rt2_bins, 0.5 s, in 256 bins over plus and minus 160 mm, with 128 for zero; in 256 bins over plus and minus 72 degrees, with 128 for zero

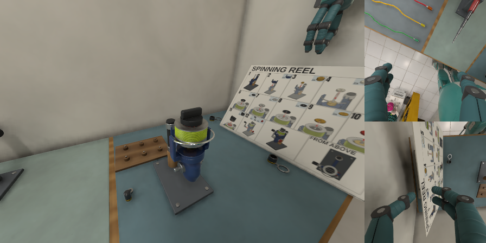R 177 -649 317, 3 5 -100, 30 95 5, 32, tips 0 -28 146, 12 20 146, -12 21 146. L 289 343 339, 1 0 -100, 10 -100 0, 126, tips 0 75 145, 12 -74 147, -12 -74 147. Base. Head -46 26. Camera 172 -66 274, 63 -65 -43, -72 -70 0

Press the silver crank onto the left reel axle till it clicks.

0 199 170 102 128 128 128 175 128 126 128 128 128 128 128 128 128 128 128 128 128 128 128 0 128 128 128 128 128 128 128 128 128 128 128 128 128 128
